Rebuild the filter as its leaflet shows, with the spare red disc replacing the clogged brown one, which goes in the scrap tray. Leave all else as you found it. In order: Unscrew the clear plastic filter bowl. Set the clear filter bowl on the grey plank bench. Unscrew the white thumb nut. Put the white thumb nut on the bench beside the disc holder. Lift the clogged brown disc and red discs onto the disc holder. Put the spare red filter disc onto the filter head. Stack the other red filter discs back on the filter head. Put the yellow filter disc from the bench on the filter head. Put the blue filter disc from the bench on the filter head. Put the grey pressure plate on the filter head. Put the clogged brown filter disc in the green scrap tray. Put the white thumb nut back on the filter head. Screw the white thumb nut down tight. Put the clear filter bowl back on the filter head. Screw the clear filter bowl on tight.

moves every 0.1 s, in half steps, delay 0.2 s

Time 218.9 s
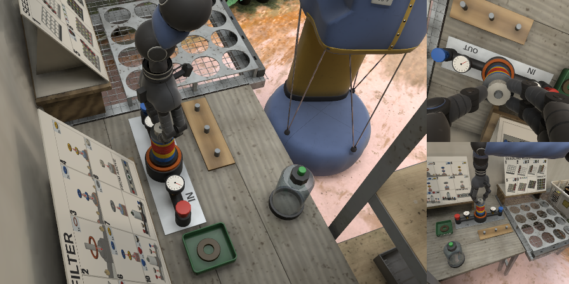C556 R480698395500600500546500411025t500474676i515520678m485523678e494607504

R500496500500578500500
R496496500499546503500i500488495m500476491
hold
Rt500525490i500491496
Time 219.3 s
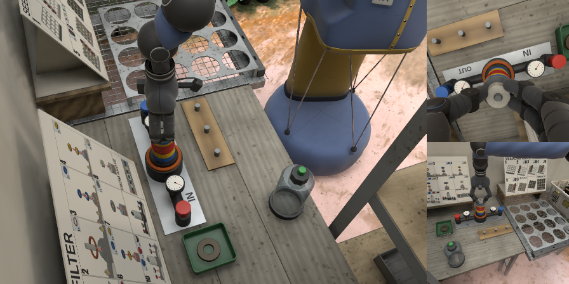C556 R481698394500600500492500400024t500474676i515516677m485525678e495607504

hold
R492494502500500500500t500515495i500494498m500485496
R492496502500498500500t500503499i500499499m500497499e509494491
Rt500499500i500501500m500501500e512488494
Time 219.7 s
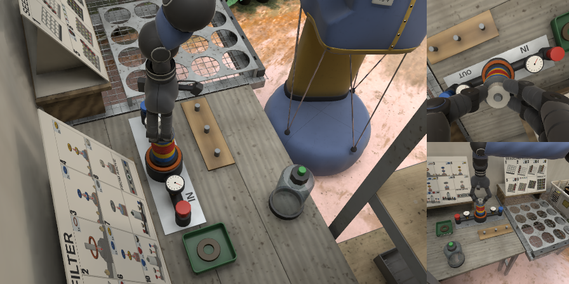C556 R481698394500600500490500400024t500474676i515517677m485525678e495607504

R493494504498498501500t500498500i500503500m500503500e512486494
R495490503498494501500t500497500i500503500m500503500e516482492
R495480503500484500500t500495500i500508500m500506500e527470491
R504474500500474500500t500485500i500520500m500513500e538458487
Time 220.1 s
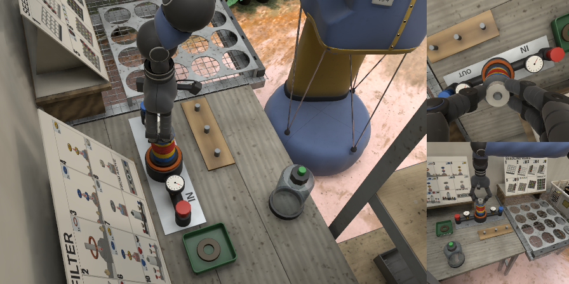C556 R480698394500600500493500400032t500470677i515522678m485528679e498603504

R521474498498470501500t500479500i500527500m500519500e541456488
R541480492498470501500t500475500i500531500m500524500e540462486
R567484481500470500500t500480500i500522500m500521500
R588490475500472500500t500489500m500514499
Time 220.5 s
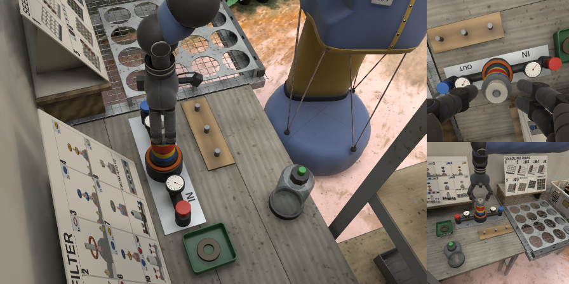C556 R484694393500600500513500401076t500449677i515549678m485547679e506593503

R600492471500472500500e518498473
R604492471498470501500
R603494469499470498500
R605494468499470498500
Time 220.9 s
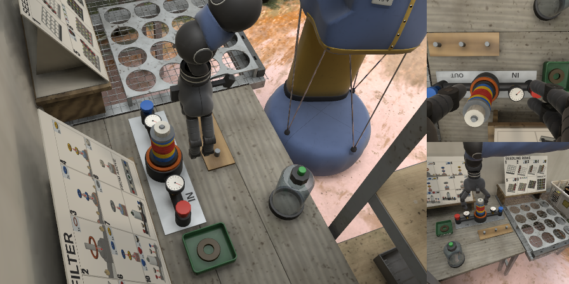C556 R503693387499600500533501406100t500438677i515560678m485560678e512589498

R605494468499472498500
R606496470499472498500e526500462
R606494470499470498500e517512458
R604496471499470498500e520512456
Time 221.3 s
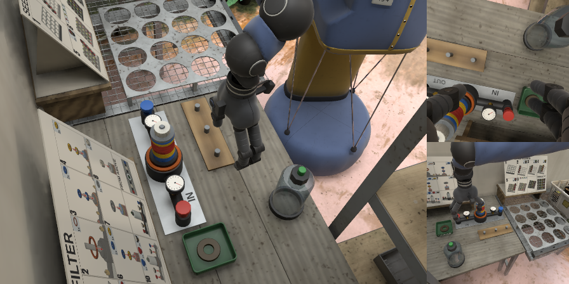C556 R525692380499600500553501415100t500438677i515560678m485561678e520586492

R603496469499472498500e534502456
R603494469499472498500e526512451
R600494471499472498500e524516450
R585498477499470498500e528508459
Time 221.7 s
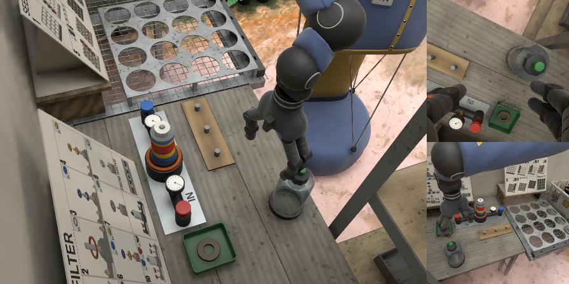C556 R547692373499600500570501428100t500438677i515560678m485561678e526587483

R562496484499470498500e525504469
R538494492499476498500e510510479
R517496498499488498500e497512486
hold
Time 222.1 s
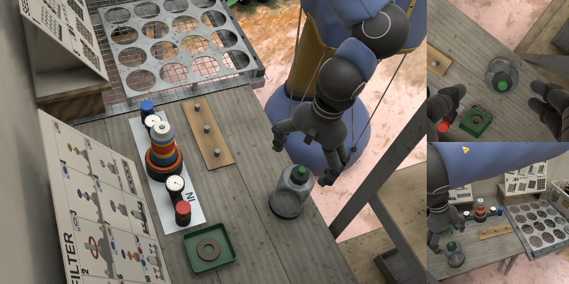C556 R561692369500600500583501444100t500438677i515560678m485561678e532587477

hold
hold
hold
R501496502
hold
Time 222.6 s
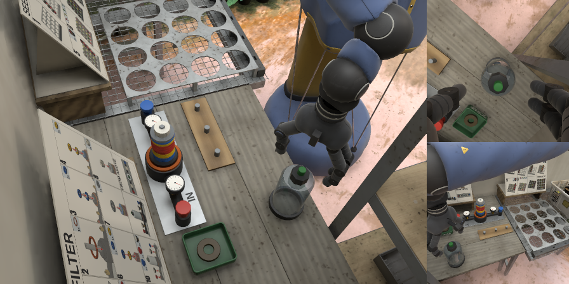C556 R562692369500600500584500445100t500438677i515560678m485561678e531588476

R502496504
hold
hold
hold
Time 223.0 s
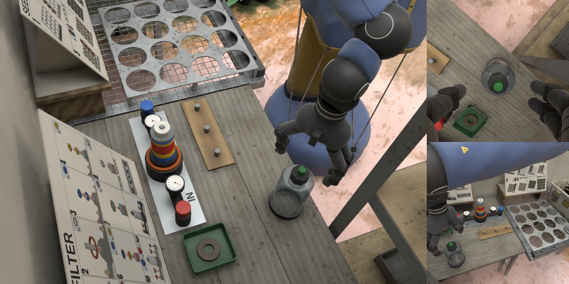C556 R562692369500600500584500445100t500438677i515560678m485561678e531588477

R501510502500486500500
R503524501500472500500
R503542501500466500500e478534480
R503554501498466501500e468548476
R499564503498466501500e474542480
